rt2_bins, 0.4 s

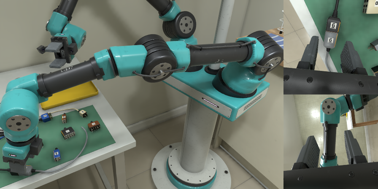R 664 -191 240, 74 68 0, -1 0 -100, 48. L 876 -4 53, 19 -17 -97, -67 -74 0, 44. Camera 889 535 582, -53 -63 -58, -77 64 0

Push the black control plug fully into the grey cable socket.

0 128 128 128 128 128 128 124 124 132 191 128 128 128 137
